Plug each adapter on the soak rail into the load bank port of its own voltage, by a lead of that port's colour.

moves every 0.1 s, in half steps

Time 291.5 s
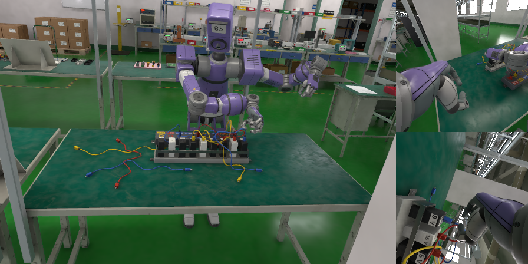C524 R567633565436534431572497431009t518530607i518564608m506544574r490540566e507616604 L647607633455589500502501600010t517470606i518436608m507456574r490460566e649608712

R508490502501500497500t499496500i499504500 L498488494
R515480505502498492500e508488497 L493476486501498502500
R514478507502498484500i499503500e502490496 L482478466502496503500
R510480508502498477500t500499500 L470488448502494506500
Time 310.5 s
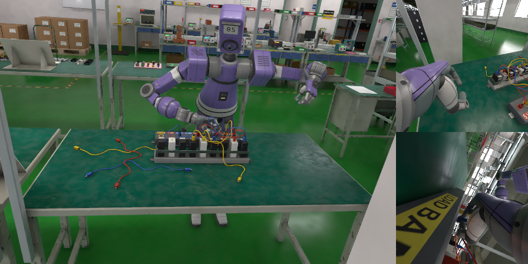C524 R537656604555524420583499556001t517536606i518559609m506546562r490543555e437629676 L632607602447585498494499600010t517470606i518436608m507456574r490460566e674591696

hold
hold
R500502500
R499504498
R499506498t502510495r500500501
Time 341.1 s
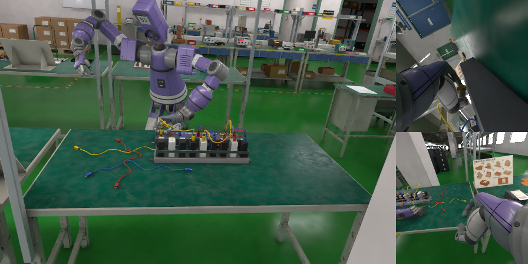C524 R356606663563577490481503402009t517530607i518564608m506544574r490540566e339536757 L462656596485519403599500485002t518466606i518443608m507455563r490457556e533583650

hold
hold
hold
L501506502
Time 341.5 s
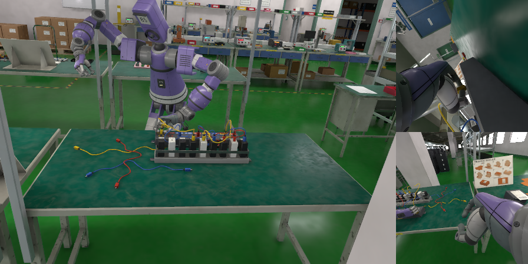C524 R356606663563577490481503402009t517530607i518564608m506544574r490540566e339536757 L462656596485519403599500485002t518466606i518443608m507455563r490457556e533583650

L501508502
L501510502
L501514502
L501516502
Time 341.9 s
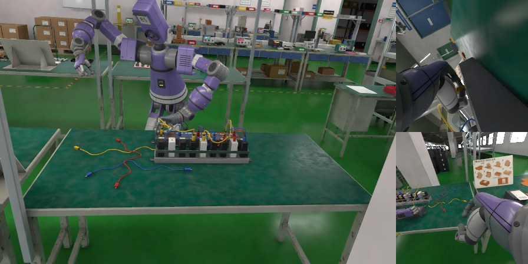C524 R356606663563577490481503402009t517530607i518564608m506544574r490540566e339536757 L462657596485519403599500485001t517465606i518443608m507455563r490457556e533584650

L502516503
L502516503
L502518503
L502516503
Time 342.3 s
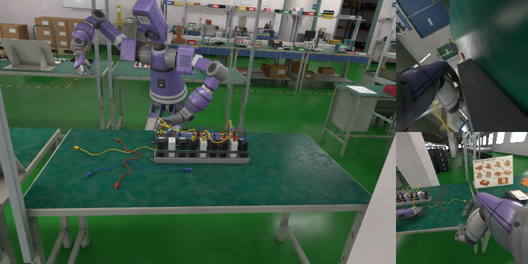C524 R356606663563577490481503402009t517530607i518564608m506544574r490540566e339536757 L462658596485519403599501485000t516464606i518443608m507455563r490457556e532585650

L504516502
L505516504
L505516504
L507516503
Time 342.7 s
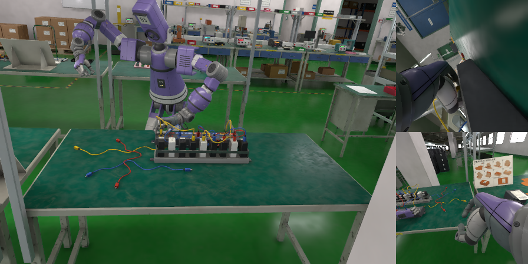C524 R356606663563577490481503402009t517530607i518564608m506544574r490540566e339536757 L462659596485518403599501485000t515464605i518443608m507455563r490457556e532585650

hold
L509516503
hold
hold
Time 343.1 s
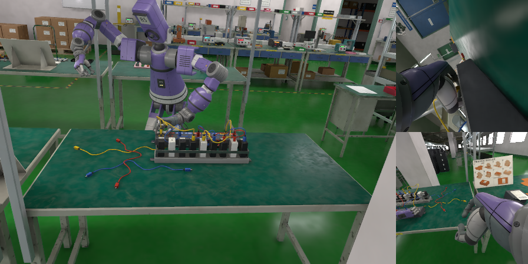C524 R356606663563577490481503402009t517530607i518564608m506544574r490540566e339536757 L462659596485518403599501485000t515464605i518443608m507455563r490457556e532585650

L509518503
L511520505
L511522505
L511522505
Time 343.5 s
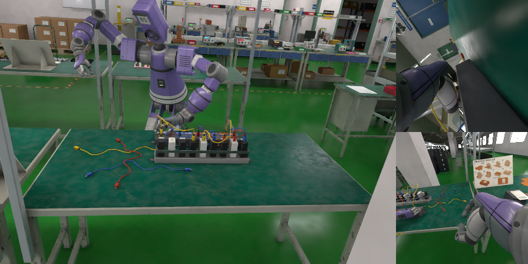C524 R356606663563577490481503402009t517530607i518564608m506544574r490540566e339536757 L462659596485518403599501485000t515463605i518443608m507455563r490457556e532585650

hold
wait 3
Lt505485491i504518488
hold
hold
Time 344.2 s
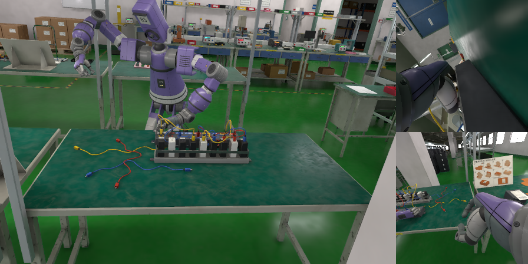C524 R356606663563577490481503402009t517530607i518564608m506544574r490540566e339536757 L462660596485519403599501485000t515463605i518443608m507455563r490457556e532586650

hold
L504512502504500499500
L500508500507500500500
L502504499513500498500
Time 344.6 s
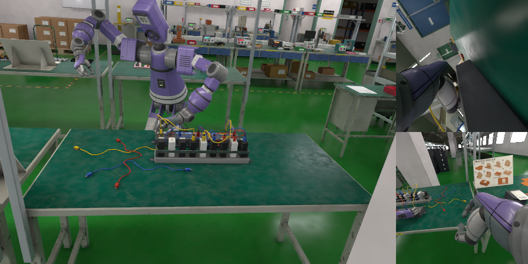C524 R356606663563577490481503402009t517530607i518564608m506544574r490540566e339537757 L462660596485522404599502485000t515463605i518443608m507455563r490457556e532585650

L502502499518500495500
L502502499521502496500
L502502499524500496500e498474501
L502504499519500497500
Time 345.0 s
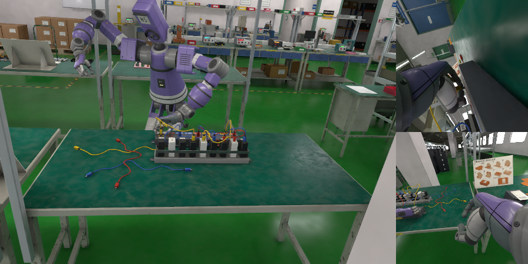C524 R356606663563577490481503402009t517530607i518564608m506544574r490540566e339536757 L462660596486537408599501485000t516464605i519443608m507455563r490457556e533580650

L502504499515500497500
L501504502511500498500t503486492i503516489
L501504502506500498500t504484491i504517488
hold
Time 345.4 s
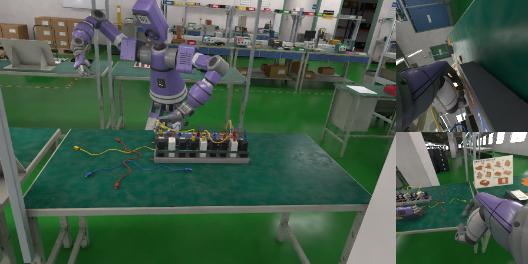C524 R356606663563577490481503402009t517530607i518564608m506544574r490540566e338536757 L462660596486543411599501485000t515464605i519444608m507455563r490457556e533577650

hold
hold
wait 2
L501500502501500502500
L500498500502500503500
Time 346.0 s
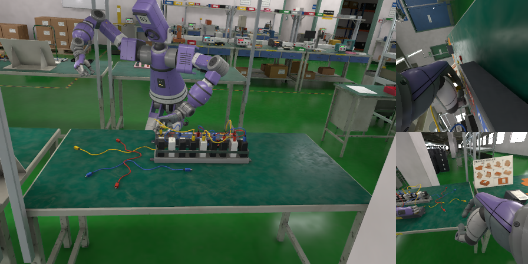C524 R356606663563577490481503402009t517530607i518564608m506544574r490540566e338536757 L462660596486543411599502485000t515464605i518444608m507455563r490457556e533577651

L502496499504500507500
L503496501505500511500t504486492i504516490m500500499
L504498499505500511500t503490495i503512493
L504500499505500511500t502494497i501508495
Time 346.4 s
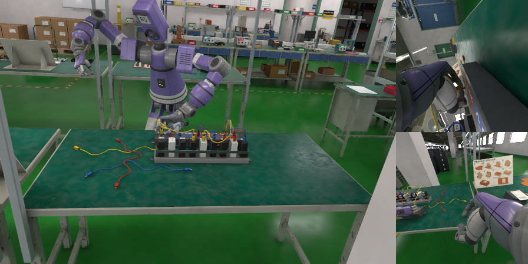C524 R356606663563577490481503402009t517530607i518564608m506544574r490540566e338536757 L463660596482546413598510485000t516464605i518444608m507455562r490457556e535578652

Li502508495
hold
hold
hold
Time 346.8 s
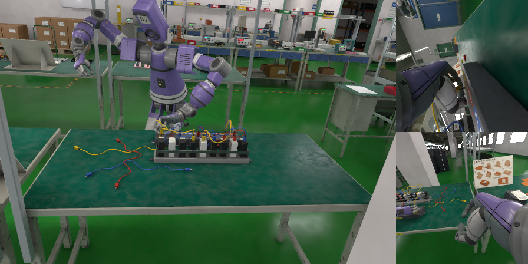C524 R356606663563577490481503402009t517530607i518564608m506544574r490540566e338536757 L463660596481546413598512485000t516465605i519443608m507455562r490457556e536579652

hold
L500502500
L500504500
L500504500
L500504500
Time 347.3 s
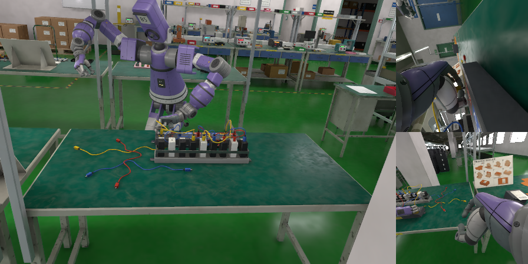C524 R356606663563577490481503402009t517530607i518564608m506544574r490540566e338536757 L463660596481546413598512485000t516465605i519443608m507455562r490457556e536579652

L501506502
L501508502t502491496i501510494
Lt503490495i502512493m500500501
Lt504488494i503513492
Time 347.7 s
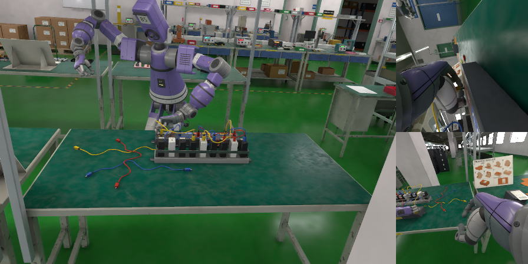C524 R356606663563577490481503402009t517530607i518564608m506544574r490540566e338536757 L463660596481546413598512485000t515464605i518443608m507455562r490457556e536580652

Lt504486493i503515491
Lt504484492i504516489
Li504517489
hold
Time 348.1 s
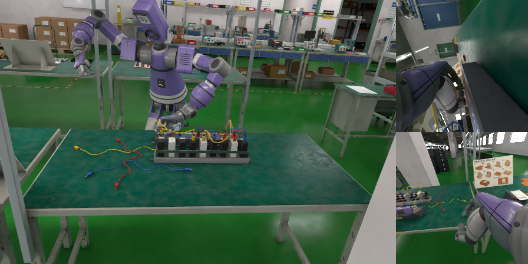C524 R356606663563577490481503402009t517530607i518564608m506544574r490540566e338536757 L463660596481546413598512485000t515464604i519444608m507455563r490457556e536580652

hold
L500504500
L500500500
hold
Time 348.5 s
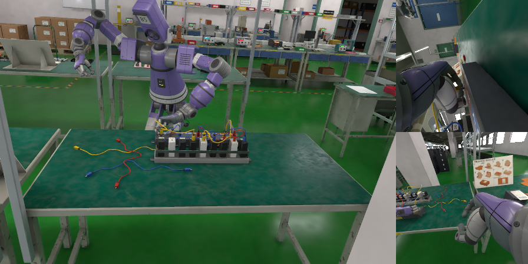C524 R356606663563577490481503402009t517530607i518564608m506544574r490540566e338536757 L463660596481546413598512485000t515464604i519444608m507455563r490457556e536580652

L499500498t504485492i503515490
L498500497t504490495i503511493m500500499
L497502495t503494498i501507496
hold
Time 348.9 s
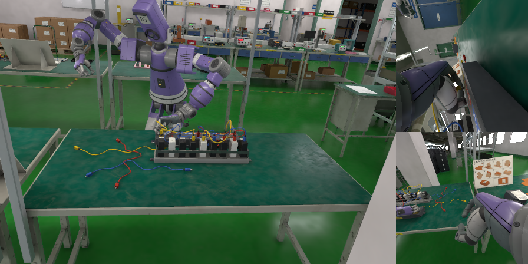C524 R356606663563577490481503402009t517530607i518564608m506544574r490540566e338536757 L462660595481546413598512485000t515464605i518443608m507455562r490457556e535580652

L499504498t503493497i502509495
Lt503490495i502511494
L500506500t503488494i503512493
Lt503487493i503514491
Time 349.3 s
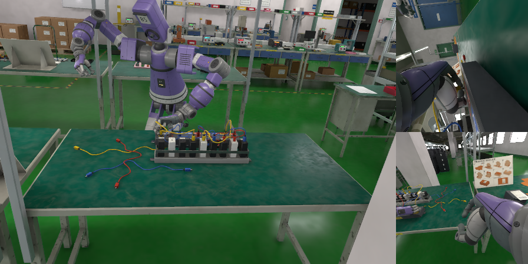C524 R356606663563577490481503402009t517530607i518564608m506544574r490540566e338536757 L462661595481546413598512485000t515464605i518443608m507455562r490457556e535580652

Lt504485492i504515490
Lt505484491i504517489
hold
hold
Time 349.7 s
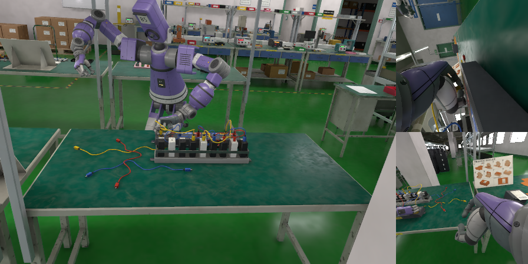C524 R356606663563577490481503402009t517530607i518564608m506544574r490540566e338536757 L462661595481546413598512485000t515464604i519444607m507455562r490457556e535580652

hold
hold
L500504500502500503500
L500504500506500506500
L502506499507500507500
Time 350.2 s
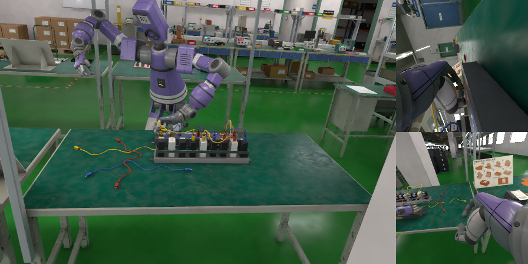C524 R356606663563577490481503402009t517530607i518564608m506544574r490540566e338536757 L462661595480548414598515485000t515464604i519444607m507455562r490457556e535580652

L502506499507500507500
L501506502
L501506502502500503500
L501506502
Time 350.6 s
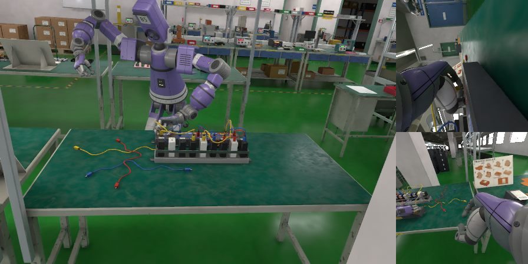C524 R356606663563577490481503402009t517530607i518564608m506544574r490540566e338536757 L462661594478549416597519486000t515464604i519444607m507455562r490457556e536581652

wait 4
L501504502t504488494i503513492
L500502500t504492497i502509495
Lt503495499i501507497
L500500500t503497499i501505497
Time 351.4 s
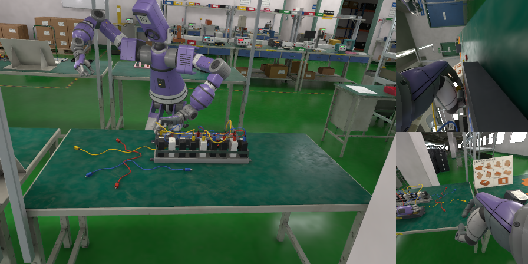C524 R356606663563577490481503402009t517530607i518564608m506544574r490540566e338536757 L462661594478549416597519486000t515464605i519443608m507455562r490457556e536581652

Lt502498499i500504498
L500500500t502499499i501503498m500500501r500500501
L500498500t502499500i501502499m500501503r500501502
L500496500t502500500m500501504r500501503
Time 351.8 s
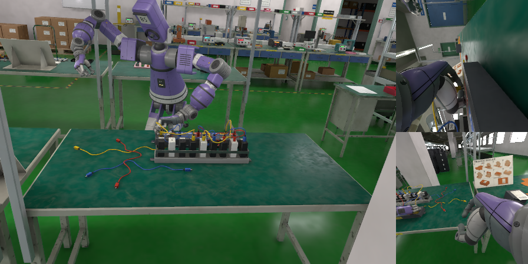C524 R356606663563577490481503402009t517530607i518564608m506544574r490540566e338536757 L462661594478549416597519486001t516465605i519443608m507455563r490457556e536581652

L498492501t501500500i500502499m500501504r500501503
L498490501m500500504r500501503
L501488502r500501503
L501488502i500502499m500500503r500501503
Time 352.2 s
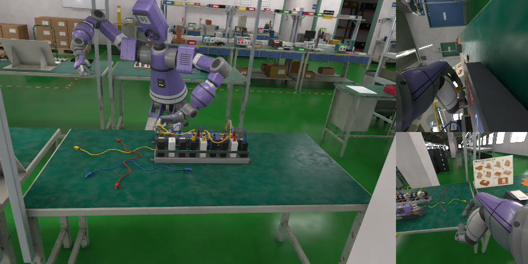C524 R356606663563577490481503402009t517530607i518564608m506544574r490540566e338536757 L462659595478549416597519486002t517466606i518442608m507456568r490459560e537580653

L500490500t501500500
L500492500m500500502r500500502
Lr500500501
hold
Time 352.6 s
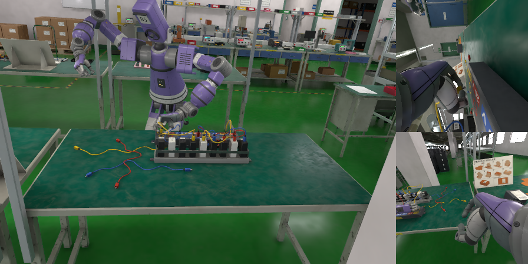C524 R356606663563577490481503402009t517530607i518564608m506544574r490540566e338536757 L462657595478549416597519486002t518466606i518442608m507456570r490459563e538579654

Lm500500501r500500501
hold
hold
hold
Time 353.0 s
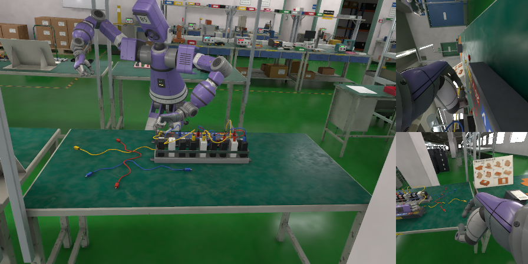C524 R356606663563577490481503402009t517530607i518564608m506544574r490540566e338536757 L462657595478549416597519486002t518466606i518442608m507456571r490459564e538579654

hold
hold
hold
hold
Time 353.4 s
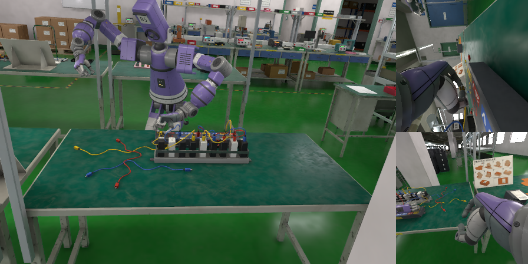C524 R356606663563577490481503402009t517530607i518564608m506544574r490540566e338536757 L462657595478549416597519486002t518466606i518442608m507456571r490459564e538579654

L493488500506500501500e496486498
L487476499511498502500t499498499i501503499
L486474500518494502500m500500499r500500498
L486478500525492505500t499497499m500500498
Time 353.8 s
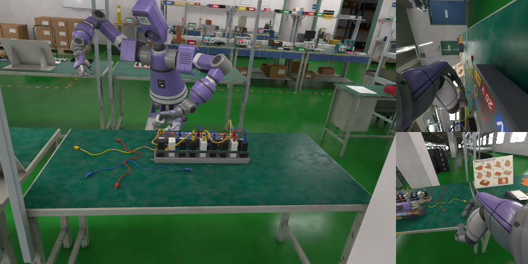C524 R356606663563577490481503402009t517530607i518564608m506544574r490540566e339537757 L460653595479556420597521490002t517466606i519443608m507456571r490459563e537575654

L484484501529490505500r500500498
L484486498532490505500
L483488499535490506500
L486490500535488506500
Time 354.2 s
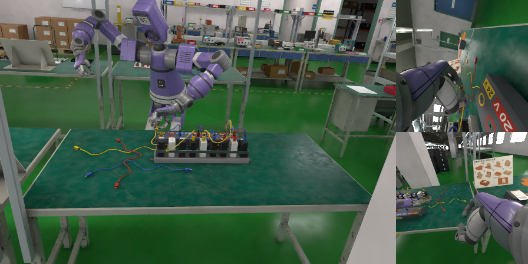C524 R356606663563577490481503402009t517530607i518564608m506544574r490540566e339537757 L456651595482573434596526503002t516466606i519443609m507456569r490459562e535570653

L487494499535488506500
L487494499535490506500
L487498502535490506500
L486498500535490506500
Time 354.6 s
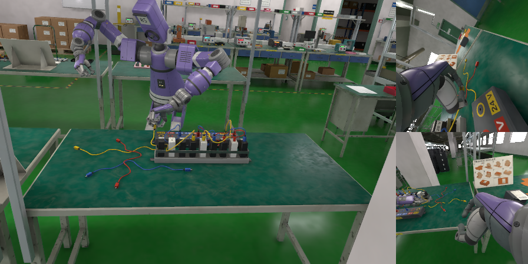C524 R356606663563577490481503402009t517530607i518564608m506544574r490540566e339537757 L454650596483587454594528518002t516466606i519443609m507456569r490459562e533568652

L486500500535490506500
L486500500535488506500
L487502502534488504500
L487504502532490505500
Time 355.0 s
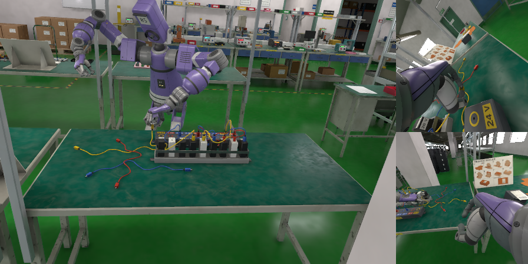C524 R356606663563577490481503402009t517530607i518564608m506544574r490540566e339537757 L451651597483596477591524533002t516466606i519443609m507456569r490459562e531569651

L486506500533490507500
L486508500535490506500
L485510503535490506500
L482514505535490506500e482526488
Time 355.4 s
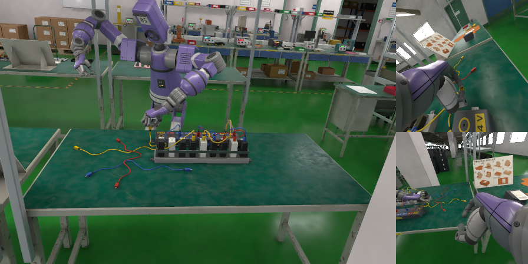C524 R356606663563577490481503402009t517530607i518564608m506544574r490540566e339537757 L447653599479598502587518546002t516466606i519443609m507456569r490459562e527573648

L481516503532490505500e480526487
L479520504532488505500e477526487
L475530509535488506500
L473540513532490505500
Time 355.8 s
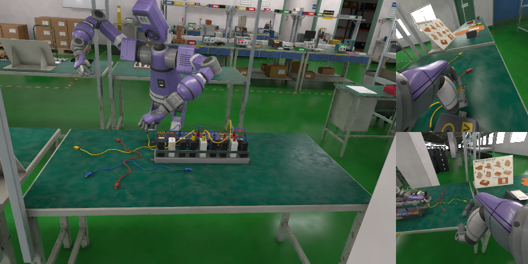C524 R356606663563577490481504402009t517530607i518564608m506544574r490540566e339537757 L442657601474593525582508557002t516466606i519443609m507456569r490459562e522579645

L468550516527492504500
L465560520519494504500
L473556518511496502500
L484546515
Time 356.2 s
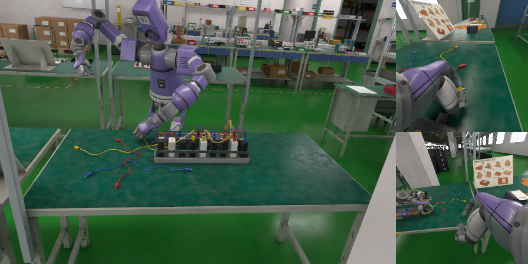C524 R356606663563577490481503402009t517530607i518564608m506544574r490540566e339536757 L435669605470588538579501561002t516466606i519443609m507456569r490459562e515588643

L489528509
L496516505
L498506501500500500500
hold
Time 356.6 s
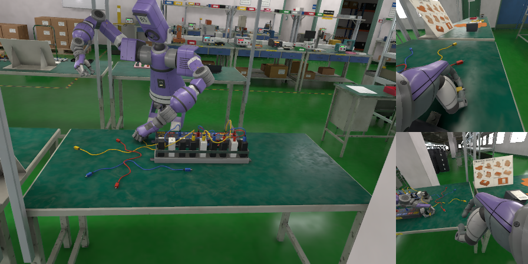C524 R356606663563577490481503402009t517530607i518564608m506544574r490540566e339536757 L434673607470587538579501561002t516466606i519443608m507456569r490459562e514591642

hold
Lt500499499i500501499m500500499
Lt500499500i500501500m500499500
Lt500501500i500499500m500500501
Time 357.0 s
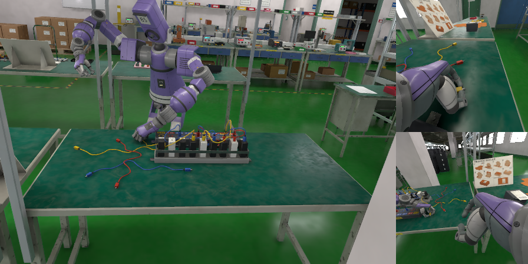C524 R356606663563577490481503402009t517530607i518564608m506544574r490540566e339536757 L434673607470587538579501561002t516466606i519442609m507456569r490459562e514591642

Lt500502500i500498500m500500501
Lt500503501i500497500
Lt500504501i500497500
Lt500505500i499494500m500500501r500500502
